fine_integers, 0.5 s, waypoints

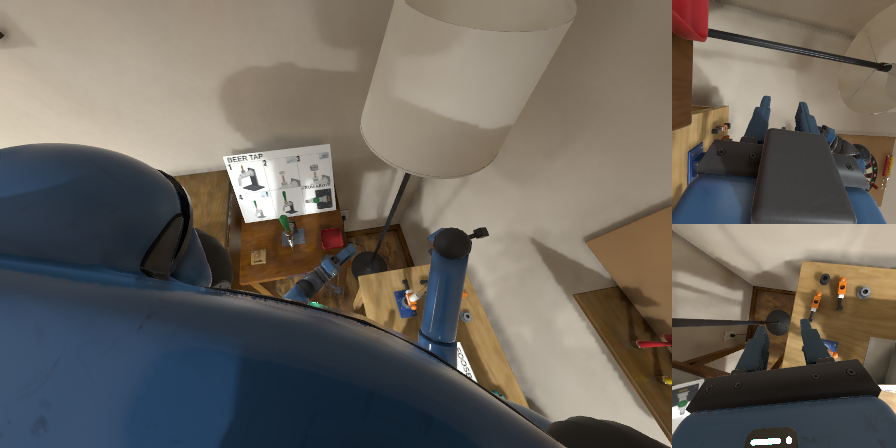R 485 -168 333, 44 -18 -88, -58 -81 -12, 45. L 410 107 207, 89 -44 12, -11 5 99, 38. Base. Camera 90 27 996, 44 20 -87, 41 -91 0
48496,-16800,33329,28540,-9685,7618,4527,41042,10657,20729,12889,7970,9050,3773,0,0,0

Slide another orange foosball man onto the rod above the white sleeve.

48985,-25869,28892,29937,-11102,4791,4527,41042,10651,20728,12892,7977,9053,3773,5,-3,-1
